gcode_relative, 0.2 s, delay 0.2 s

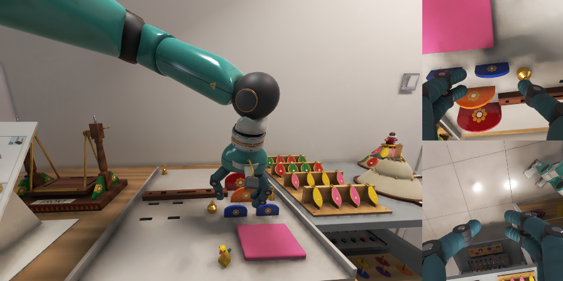R 363 -407 327, 1 1 -100, -65 76 0, 29, tips 0 -24 145, 12 23 146, -12 23 147. L 432 241 86, 20 24 -95, -65 76 5, 65, tips 0 41 146, 12 -41 147, -12 -40 147. Base. Head 46 11. Camera 173 67 285, 68 70 -20, 72 -70 0

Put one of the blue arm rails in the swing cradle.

T1 G91 G1 X0.0 Y0.0 Z0.0 A0.0 B0.0 C0.0 S29.8
T2 G91 G1 X2.3 Y2.2 Z-13.9 A0.0 B0.0 C0.0 S65.9
